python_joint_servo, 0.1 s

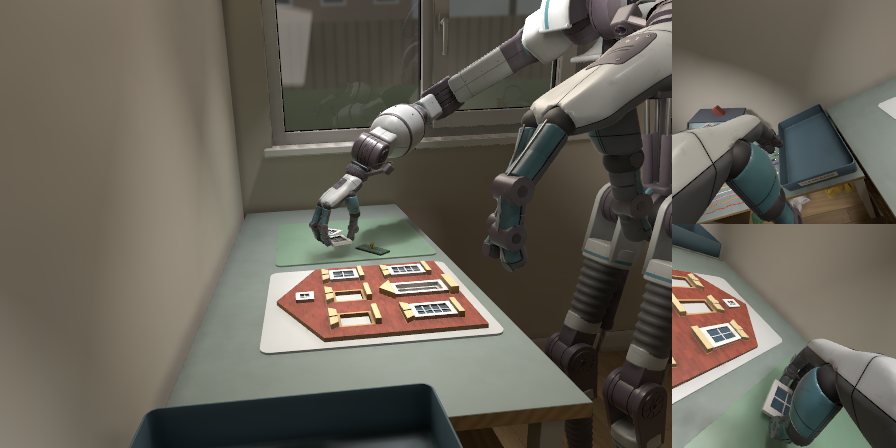R joints 40 63 -59 103 37 -45 43, 625 -360 57, 1 -1 -100, 99 13 1, 51, tips 22 22 153, 30 94 155, 5 94 154. L joints 32 59 -14 103 52 -73 19, 674 483 299, 2 0 -100, -100 0 -2, 119, tips 21 13 152, 30 -130 154, 6 -130 154. Torso joints 570. Base. Camera 977 781 418, -28 -92 -26, -95 30 -5
right.servo_j([0.706, 1.097, -1.036, 1.796, 0.643, -0.781, 0.746])
right.gripper.move(0.051)
right.move_thumb(0.022, 0.022, 0.153)
right.move_index(0.030, 0.094, 0.155)
right.move_middle(0.005, 0.094, 0.154)
left.servo_j([0.566, 1.023, -0.248, 1.796, 0.910, -1.279, 0.337])
left.gripper.move(0.119)
left.move_thumb(0.021, 0.013, 0.152)
left.move_index(0.030, -0.130, 0.154)
left.move_middle(0.006, -0.130, 0.154)
torso.move(0.570)
base.move(0.000, 0.000, 0.000)

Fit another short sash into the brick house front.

right.servo_j([0.764, 1.053, -1.064, 1.800, 0.720, -0.786, 0.603])
right.gripper.move(0.036)
right.move_thumb(0.023, 0.035, 0.151)
right.move_index(0.030, 0.085, 0.154)
right.move_middle(0.006, 0.089, 0.153)
left.servo_j([0.567, 1.021, -0.250, 1.793, 0.910, -1.278, 0.336])
